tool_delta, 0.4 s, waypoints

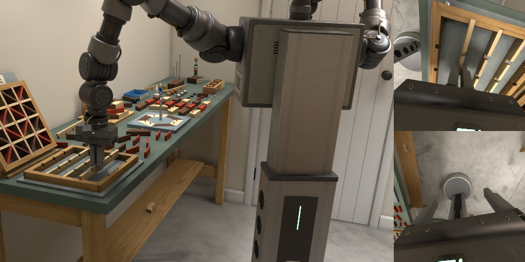R 421 202 1657, 0 100 0, 100 0 8, 110. L -266 466 1090, -1 100 0, -96 -1 28, 7. Base. Camera 505, 1 30 95, 100 -5 0

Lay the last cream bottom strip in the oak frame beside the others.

R500500500 L500499511500500500493 B500500500
